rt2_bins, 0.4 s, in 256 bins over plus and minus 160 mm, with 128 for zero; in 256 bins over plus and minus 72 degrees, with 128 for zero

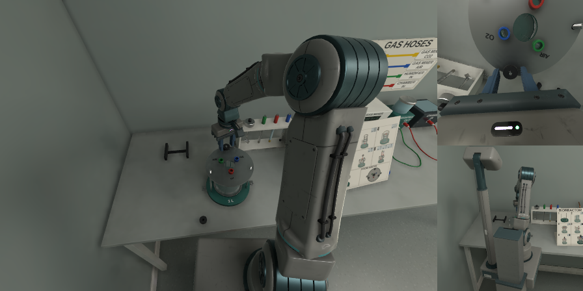R 499 121 185, 0 -1 -100, -50 86 -1, 41. Base. Camera 2 150 734, 67 0 -74, 1 -100 0

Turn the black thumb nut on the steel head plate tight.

0 128 128 127 128 129 210 159 128 128 128
